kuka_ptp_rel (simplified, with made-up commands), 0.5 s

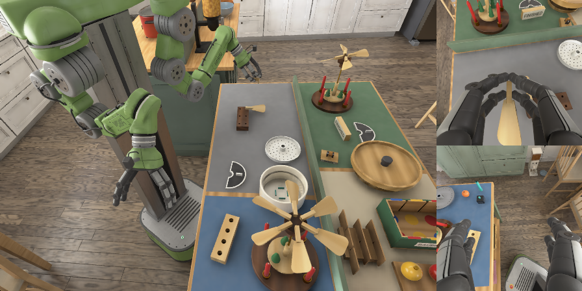R joints -8 -66 96 94 96 132 -86, 390 -300 275, 31 -53 -79, -86 -50 0, 126, tips 18 -74 147, 18 74 147, -18 74 147, -18 -74 147. L joints 89 -28 50 103 86 -133 86, 228 539 180, 58 22 -79, 36 -93 0, 0, tips 18 5 146, 18 -8 146, -18 -11 147, -18 11 147. Torso joints 801. Base. Camera 798 -433 839, -47 52 -71, 79 61 -8

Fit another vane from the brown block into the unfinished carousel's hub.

SET_base({forward -13.0, left 15.8, turn_left -3.32})
